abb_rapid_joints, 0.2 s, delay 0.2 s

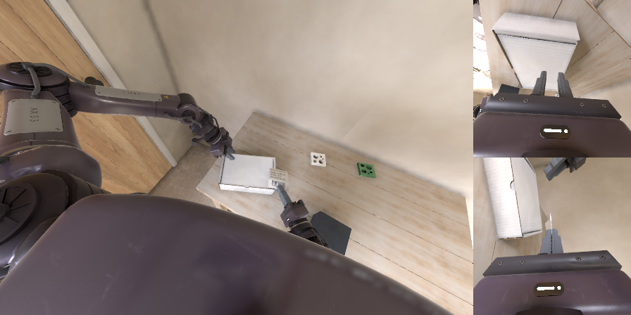R joints -15 54 -60 121 33 7 -63, 355 -63 937, 79 59 -15, 17 2 99, 0. L joints 90 60 -118 110 -39 4 -118, 448 164 918, 12 -45 -88, 96 26 0, 22. Torso joints 806. Base. Camera 117 23 1501, 48 17 -86, 34 -94 0
T_ROB_R: MoveAbsJ [-15.1,54.4,-59.7,120.6,33.4,6.6,-63.3], vmax, fine, tool0;
T_ROB_R: g_MoveTo 0.3;
T_ROB_L: MoveAbsJ [90.4,60.4,-117.9,110.2,-39.0,3.9,-118.3], vmax, fine, tool0;
T_ROB_L: g_MoveTo 22.5;
Set_torso [806.1];
Set_base [0.0,0.0,0.0];

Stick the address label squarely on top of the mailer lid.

T_ROB_R: MoveAbsJ [-2.1,38.8,-61.3,111.3,19.9,-0.8,-65.1], vmax, fine, tool0;
T_ROB_R: g_MoveTo 0.4;
T_ROB_L: MoveAbsJ [90.4,60.6,-118.0,110.4,-39.0,3.8,-118.3], vmax, fine, tool0;
Set_base [0.1,0.0,0.0];
